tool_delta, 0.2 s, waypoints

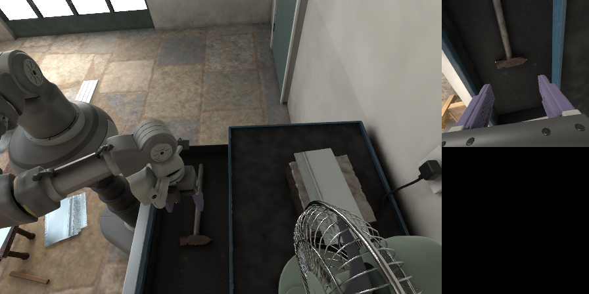R -139 589 235, 8 98 -19, 100 -8 -2, 70. Camera 1647, -7 82 57, 100 8 0

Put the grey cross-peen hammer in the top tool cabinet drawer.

done
